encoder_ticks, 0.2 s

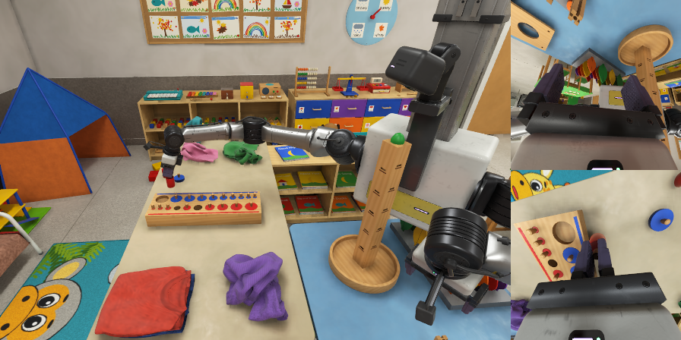R joints 41 84 -37 58 79 -76 17, 404 -819 138, 20 -20 -96, -70 -71 0, 11. L joints 100 40 -82 114 126 -108 -109, 381 161 287, -40 7 -91, -18 -98 0, 94. Torso joints 208. Base. Camera 885 141 754, -63 -59 -51, -69 73 0
2517,3003,1629,2713,2943,1184,2246,11,3188,2504,1111,3346,3481,815,808,94,208,0,0,2048

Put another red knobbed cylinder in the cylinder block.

2463,3077,1615,2875,2997,1202,2367,0,3188,2504,1111,3346,3481,815,808,94,208,0,0,2048
